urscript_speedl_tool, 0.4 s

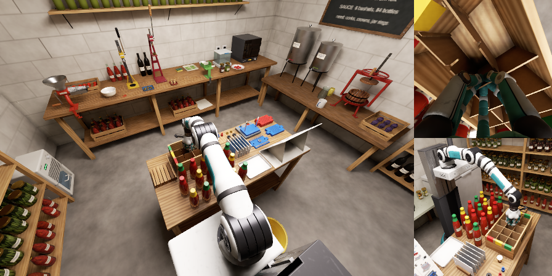R -133 901 759, -3 100 -6, 89 5 46, 10, tips 0 -9 145, 11 -2 147, 8 13 147, -8 13 147, -10 -2 149. Base. Camera 1010, 0 72 70, 100 0 0

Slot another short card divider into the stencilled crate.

speedl(in_tool([0.000, 0.000, 0.000, 0.00, 0.00, 0.00]), a=5)
rq_move(214)
set_thumb([0.000, -0.039, 0.003])
set_index([0.037, -0.016, 0.007])
set_middle([0.015, 0.020, 0.007])
set_ring([-0.015, 0.021, 0.008])
set_little([-0.044, -0.019, 0.002])
set_base([0.000, 0.000, 0.000])
